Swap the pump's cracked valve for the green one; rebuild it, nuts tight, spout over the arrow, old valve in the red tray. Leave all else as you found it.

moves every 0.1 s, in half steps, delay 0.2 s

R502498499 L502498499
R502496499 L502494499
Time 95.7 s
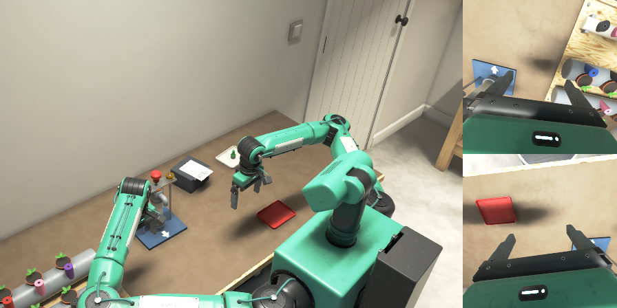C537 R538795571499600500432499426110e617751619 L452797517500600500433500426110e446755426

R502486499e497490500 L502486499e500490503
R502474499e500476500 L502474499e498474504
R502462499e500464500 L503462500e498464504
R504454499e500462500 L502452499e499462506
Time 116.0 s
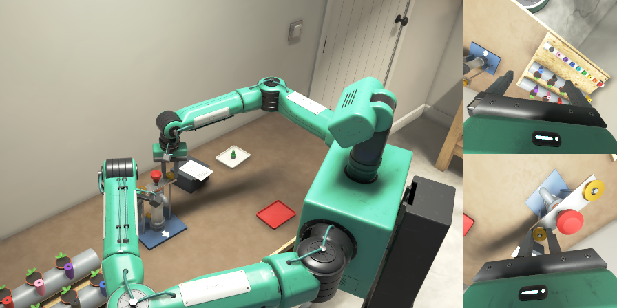C537 R472780580499600500406499465028e557716619 L451752483500600500459500409110e472710394

R505498496499384496500
R505498496499386498500
R506498498499394498500
R506498498499412498500
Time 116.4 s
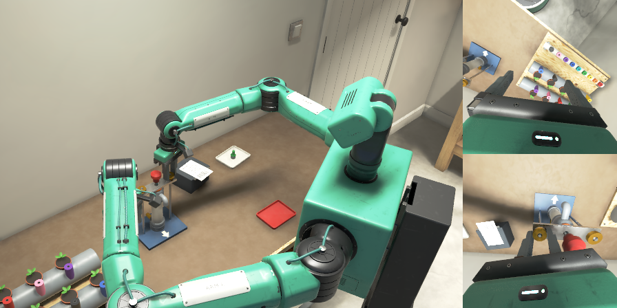C537 R471780580499600500473500404028e557716619 L450752483500600500459500409110e472710393

R506498498499438498500
R506498498499468498500
hold
hold
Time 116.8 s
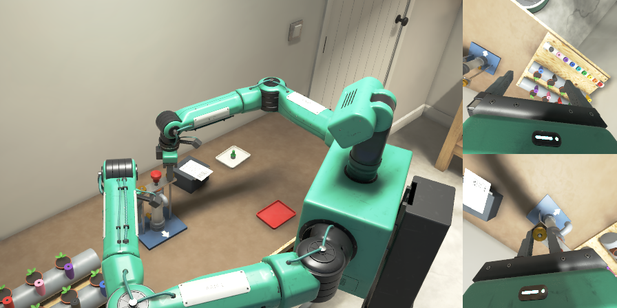C537 R471780580499600500519500402028e557717619 L450752483500600500459500409110e472710393

R504498499500500500500
hold
hold
hold
R502498499500500500500
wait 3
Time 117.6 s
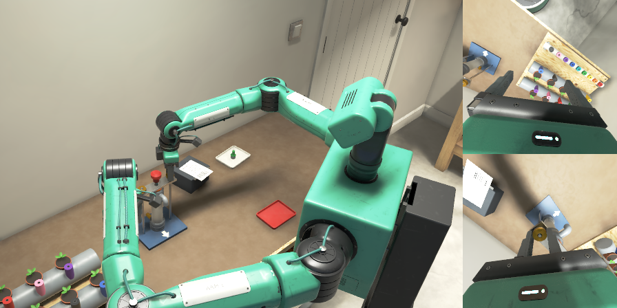C537 R471780580499600500522500402028e557717619 L451752483500600500459500409110e472710393

hold
R502498499500500500510
R502498499500500500509
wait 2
R504498500500524500500
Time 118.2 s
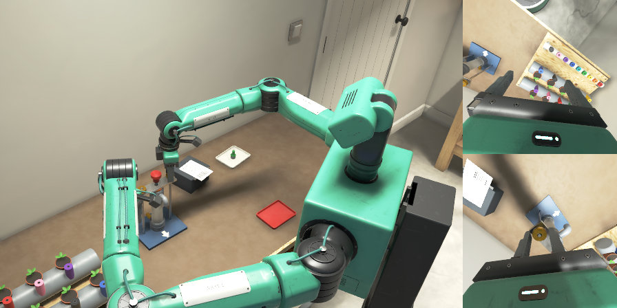C537 R471780580499600500522500402037e557717619 L450752483500600500459500409110e472710394

R506498500499568498500
R506498500500600500500
R504498499502612499500
R502498499503614501500
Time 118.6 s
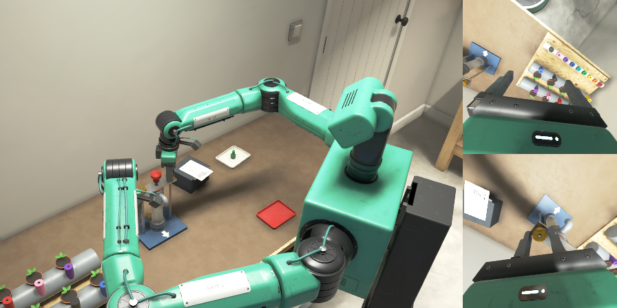C537 R472780580500600500480500402037e557717619 L451752483500600500459500409110e472710394

R502498499501614502500
R502498499501614502500
R503498501501614502500e494500496
R503498501501614502500
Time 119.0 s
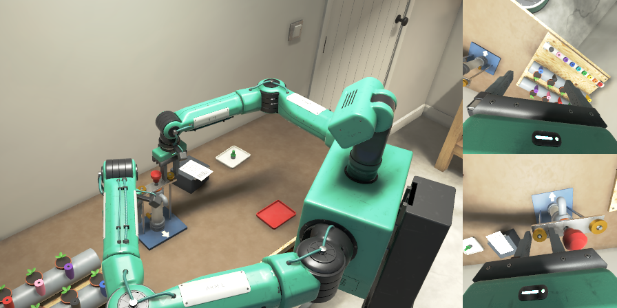C537 R472780580500600500409500458037e557718619 L451752483500600500459500409110e472710394

R502498499501614502500
R502498499500614500500
R502498499500614500500
R503498501503614501500
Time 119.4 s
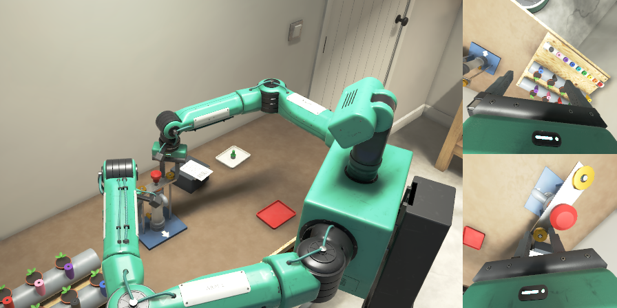C537 R472780580500600500404500529037e557718618 L451752483500600500459500409110e472710394

R504498499503616501500
R504498499501614502500e494500496
R502498499501614502500
R503498501501614502500
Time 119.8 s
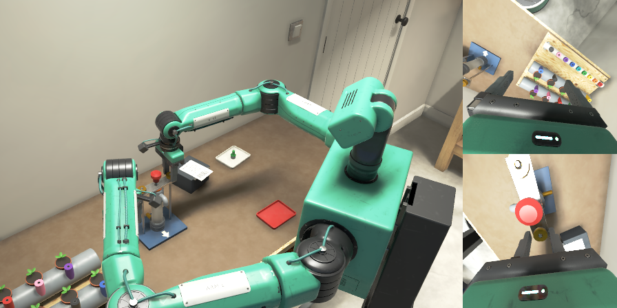C537 R472780580500600500458500591037e557719618 L450752483500600500459500409110e472710394

R503498501500614500500
R503498501500614500500
R502498499503614501500
R504498499503614501500
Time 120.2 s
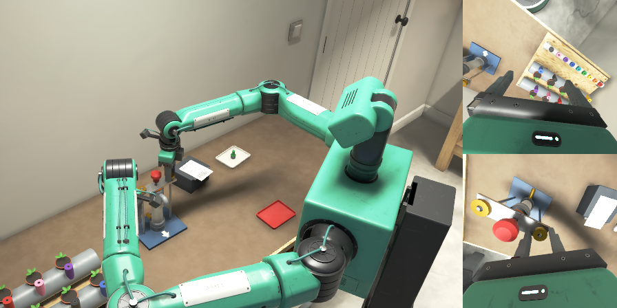C537 R472780580500600500539500592037e557719619 L450752483500600500459500409110e472710394

R504498499501612502500e491500495
R503500501500614500500
R503498501500614500500
R502498499503604501500
